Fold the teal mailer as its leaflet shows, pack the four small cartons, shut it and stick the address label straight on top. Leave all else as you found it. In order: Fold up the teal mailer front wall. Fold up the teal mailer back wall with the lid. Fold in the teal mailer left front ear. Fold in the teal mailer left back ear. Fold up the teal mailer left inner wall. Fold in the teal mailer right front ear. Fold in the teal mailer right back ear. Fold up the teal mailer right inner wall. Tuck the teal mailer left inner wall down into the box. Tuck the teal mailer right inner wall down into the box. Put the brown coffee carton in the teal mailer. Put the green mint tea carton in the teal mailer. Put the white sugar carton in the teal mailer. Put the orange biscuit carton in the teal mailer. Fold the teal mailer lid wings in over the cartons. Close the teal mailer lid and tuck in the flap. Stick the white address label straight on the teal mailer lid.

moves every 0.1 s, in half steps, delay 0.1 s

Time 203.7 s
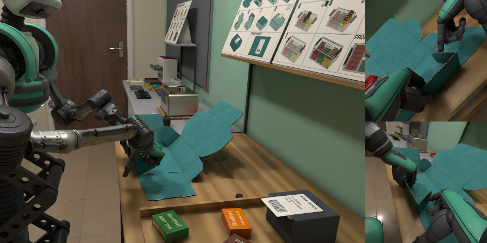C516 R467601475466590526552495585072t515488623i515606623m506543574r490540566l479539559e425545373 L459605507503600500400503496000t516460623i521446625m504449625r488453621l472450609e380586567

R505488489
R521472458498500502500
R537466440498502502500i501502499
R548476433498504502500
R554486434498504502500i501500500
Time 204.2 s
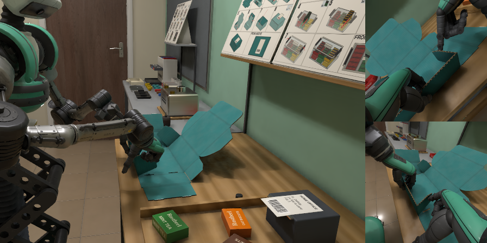C516 R469597470466590526553496585072t515488623i515606623m506543574r490540566l479539559e424542371 L459605507503600500400503496000t516460623i521446625m504449625r488453621l472450609e380586567

R558492434498504502500i500501500
R561496441498504502500
R568502452498504502500
R574510467496504502500
R581516479496504502500e542530537
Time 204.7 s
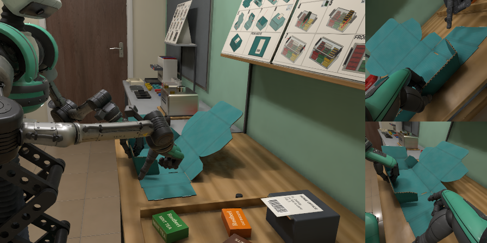C516 R485595455466590525556498583072t515488623i515606624m506543574r490540566l479539559e424540371 L459605507503600500400503496000t516460623i521446625m504449625r488453621l472450609e380586567

R564514489498502502500
R531506496
hold
hold
R504502502 Lt500475488i499514494r500502499
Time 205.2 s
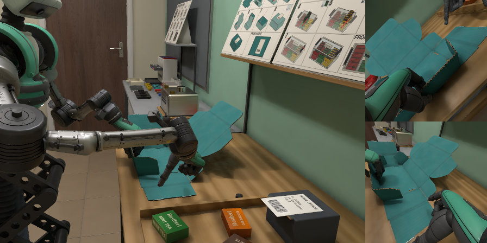C516 R497598452465590524557500582072t515488623i515606624m506543574r490540566l479539559e430545377 L459605507503600500400503496000t516460623i521446625m504449625r488453621l472450609e380586567

R525510511
R548518522500498500500
R559526527500496500500
R559530527498496500500
R547532532
